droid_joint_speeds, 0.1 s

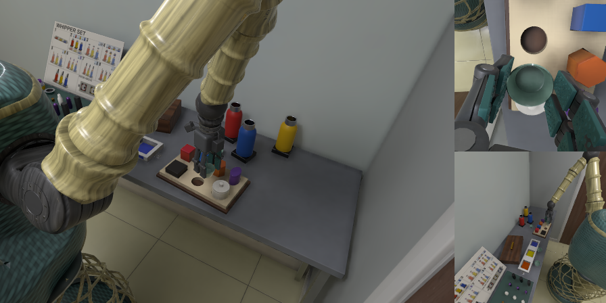R joints 160 28 2 140 -60 -32 -26, 477 -291 125, 1 -1 -100, 96 -28 1, 49. Torso joints 635. Base. Camera -137 -627 765, 71 32 -63, 48 -87 10

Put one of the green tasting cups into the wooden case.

[-0.29, -0.31, 0.15, 0.00, -0.08, 0.33, 0.33, 0.66, 0.000, 0.000, 0.000, 0.00]
